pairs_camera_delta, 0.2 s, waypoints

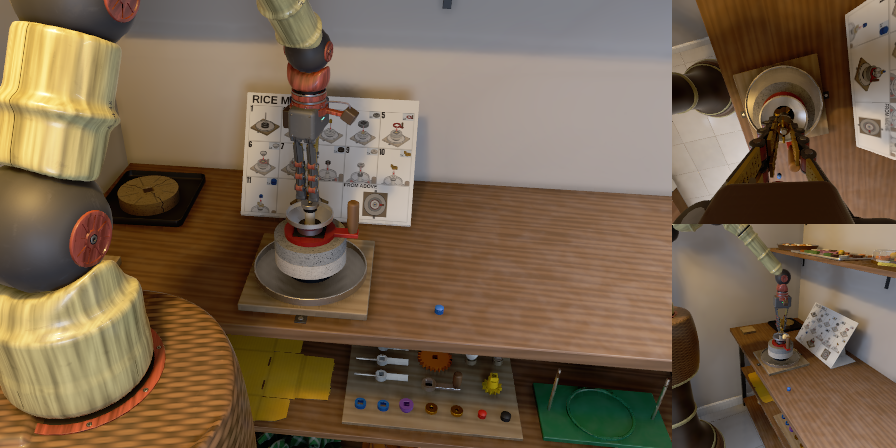R -51 -72 1256, -1 84 54, 30 -51 81, 18. Base. Camera 840, 1 -84 -54

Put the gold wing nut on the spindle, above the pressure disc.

position x=+0 y=+4 z=+3 grip=-17 | base forward=+0 left=+0 turn_left=+0.0
